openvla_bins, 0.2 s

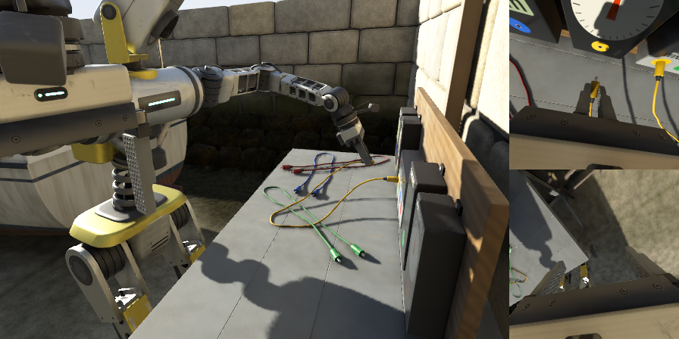R -142 46 256, 4 93 36, -66 30 -69, 110. L 344 -30 976, 50 85 13, -36 35 -87, 13. Base. Camera 422, -4 -93 -36

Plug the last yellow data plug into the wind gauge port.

128 128 128 128 128 128 255 132 128 126 128 128 128 0 128 128 128
